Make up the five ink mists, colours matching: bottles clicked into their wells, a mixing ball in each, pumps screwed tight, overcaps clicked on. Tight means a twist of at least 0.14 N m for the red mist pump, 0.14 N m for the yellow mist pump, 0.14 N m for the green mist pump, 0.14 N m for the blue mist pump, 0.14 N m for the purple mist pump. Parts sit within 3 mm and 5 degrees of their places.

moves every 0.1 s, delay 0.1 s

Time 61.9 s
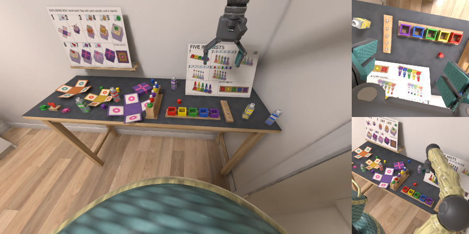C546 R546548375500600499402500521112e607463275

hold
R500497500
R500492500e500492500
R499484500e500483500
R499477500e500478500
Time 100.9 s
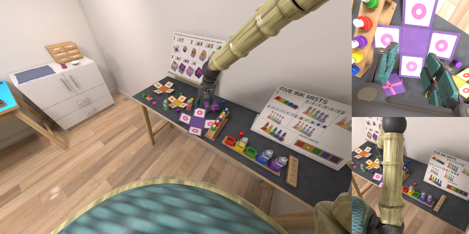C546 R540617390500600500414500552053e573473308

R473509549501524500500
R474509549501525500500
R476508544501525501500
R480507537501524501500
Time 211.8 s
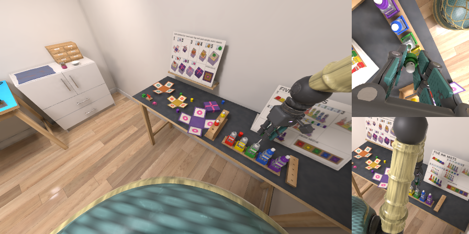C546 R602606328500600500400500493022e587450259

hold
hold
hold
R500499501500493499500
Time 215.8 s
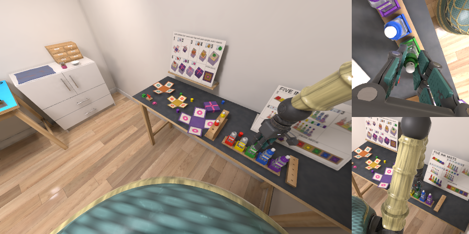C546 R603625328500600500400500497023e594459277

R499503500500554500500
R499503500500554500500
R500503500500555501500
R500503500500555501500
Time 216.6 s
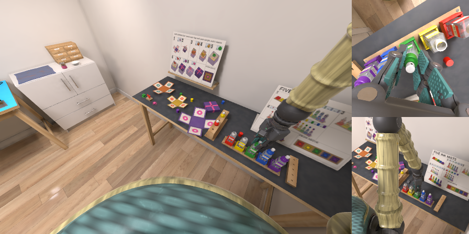C546 R603625328500600500500500600023e567459290

R500503500500552501500
R500503500501543501500
R500503500501532500500
R499503500500518500500
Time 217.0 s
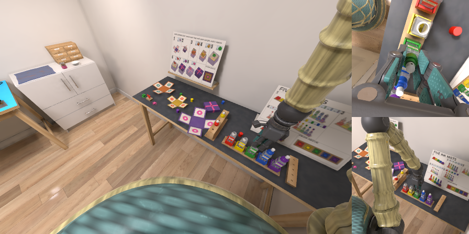C546 R603625328500600500563500577023e554462296

hold
hold
R500503500500500500511
hold
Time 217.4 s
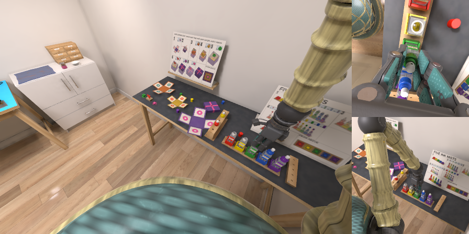C546 R603625328500600500571500571023e550464298

hold
hold
R499499499501496500500
R500499499500477500500
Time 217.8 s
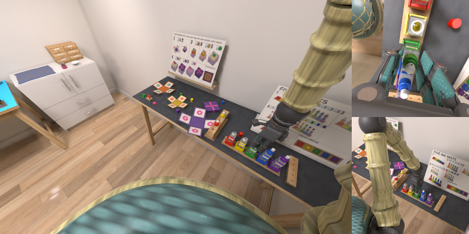C546 R603626328500600500570500571034e551464298

R500499500500457500500
R500499500500447500500
R500498500500444500500
R499498500500444500500
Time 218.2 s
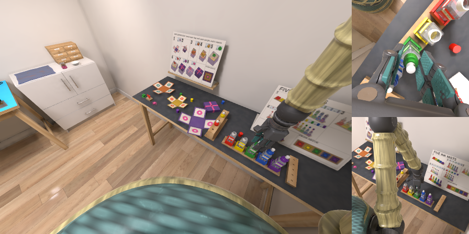C546 R603626328500600500514500599034e562460293

R500499501500445499500
R500499500500445499500
R500500500500445500500
R499500500500445500500
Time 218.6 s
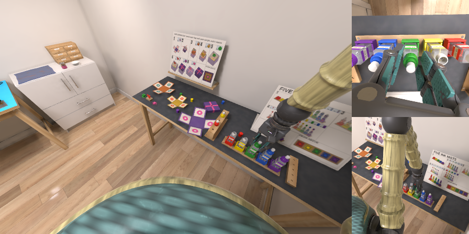C546 R603625328500600500436500577034e576458285

R500500500500445500500
R499499500500445499500
R500500500500445499500
R499500500500444500500
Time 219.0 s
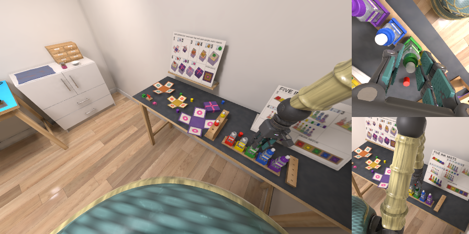C546 R603625328500600500400500505034e589458279

R500500500500445500500
R500500500500445500500
R500500500500445499500
R499500500500445499500
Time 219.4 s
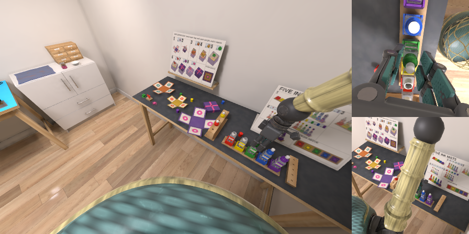C546 R603625328500600500429500430034e605461272

R500500499500445499500
R500500500500445500500
R500500500500447500500
R500500500500457500500
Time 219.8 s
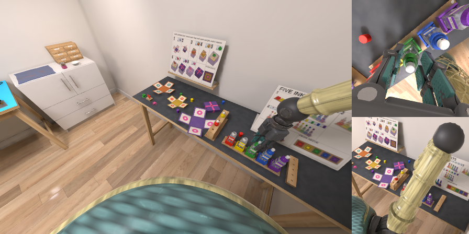C546 R603625328500600500503500400034e623468264

R499500500500469500500
R498499500500484500500
R499500500500495499500
hold
